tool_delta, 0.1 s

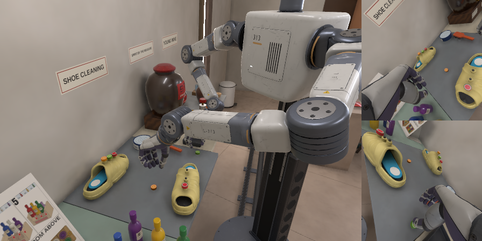R 73 658 1020, 0 100 0, -95 0 -33, 46, tips 15 16 125, 21 77 126, 4 78 126, -13 78 122, -27 80 110. L -80 481 633, 0 100 0, 77 0 -64, 8, tips 15 -35 125, 21 -59 126, 4 -58 125, -13 -59 122, -27 -61 109. Base. Camera 1522, -1 45 89, 100 1 0

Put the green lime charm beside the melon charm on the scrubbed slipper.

R476483519500500500499t501500500i500500500m500500500r500500500l500500500 L500500500500500500501t500500499i500500500m500500501r500500500l500500500 B500500500
